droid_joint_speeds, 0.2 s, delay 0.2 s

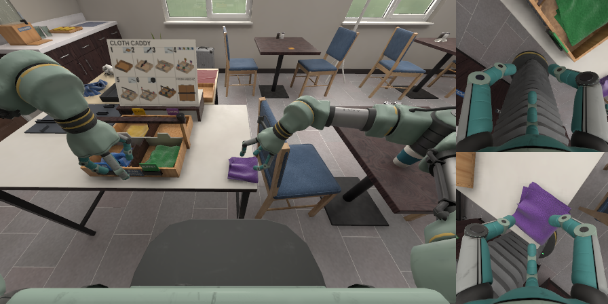R joints 92 43 -99 109 -99 64 -39, 482 -91 83, 5 48 -88, -9 -87 -48, 64, tips 0 -40 147, 35 20 147, -35 20 147. L joints 114 66 -100 128 -113 115 8, 364 309 184, 0 0 -100, 96 -27 0, 61, tips 0 38 146, 33 -19 146, -33 -19 146. Torso joints 355. Base. Head 0 48. Camera 105 1 538, 67 0 -75, 0 -100 0

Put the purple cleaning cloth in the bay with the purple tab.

[-0.44, 0.34, 0.15, -0.08, 0.36, -0.38, -0.58, 0.70, 0.000, 0.037, -0.007, -0.043, -0.029, -0.012, 0.043, -0.020, -0.012, 0.00, 0.00, 0.00, 0.00, 0.00, 0.00, 0.00, 0.57, 0.000, 0.000, 0.000, 0.000, 0.000, 0.000, 0.000, 0.000, 0.000, 0.000, 0.000, 0.000, 0.00, 0.00, 0.00]
